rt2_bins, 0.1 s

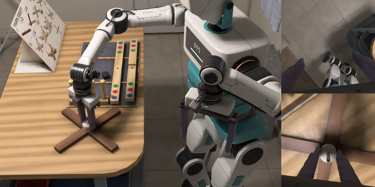R 565 -102 39, 0 0 -100, -45 89 0, 42. L 310 391 321, 0 0 -100, 67 -74 0, 128. Base. Camera 789 1193 1287, -25 -72 -65, -94 35 -3

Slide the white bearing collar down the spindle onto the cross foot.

0 128 128 129 128 128 128 141 128 128 128 128 128 128 0 128 128 128
